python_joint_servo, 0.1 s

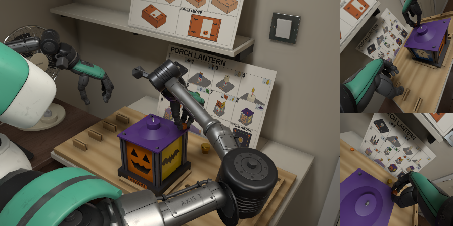R joints 94 32 -76 100 -125 87 -115, 565 -51 1025, 0 0 -100, 100 -1 0, 10, tips 15 34 124, 24 58 126, 5 59 125, -10 43 56, -22 41 51. L joints 120 73 -101 115 94 -60 10, 495 228 1045, 0 1 -100, -84 55 0, 41, tips 15 -19 124, 21 -75 126, 4 -75 125, -13 -75 122, -27 -77 109. Torso joints 241. Base. Camera -119 -508 1556, 69 51 -52, 59 -81 0
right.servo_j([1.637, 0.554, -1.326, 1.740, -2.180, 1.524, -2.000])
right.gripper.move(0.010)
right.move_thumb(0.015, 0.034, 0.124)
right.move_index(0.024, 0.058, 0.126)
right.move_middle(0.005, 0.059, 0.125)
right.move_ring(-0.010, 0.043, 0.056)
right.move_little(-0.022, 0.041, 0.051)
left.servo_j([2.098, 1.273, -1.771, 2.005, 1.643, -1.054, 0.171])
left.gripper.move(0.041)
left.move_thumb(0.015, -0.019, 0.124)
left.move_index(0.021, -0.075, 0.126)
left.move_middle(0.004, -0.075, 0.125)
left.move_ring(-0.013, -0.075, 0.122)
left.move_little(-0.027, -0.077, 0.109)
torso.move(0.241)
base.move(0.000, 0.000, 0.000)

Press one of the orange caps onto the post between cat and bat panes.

right.servo_j([1.634, 0.556, -1.327, 1.733, -2.181, 1.517, -2.007])
right.gripper.move(0.000)
right.move_thumb(0.015, 0.047, 0.119)
right.move_index(0.022, 0.051, 0.123)
right.move_middle(0.005, 0.052, 0.122)
right.move_little(-0.021, 0.041, 0.052)
left.move_thumb(0.015, -0.019, 0.125)
left.move_middle(0.004, -0.074, 0.126)
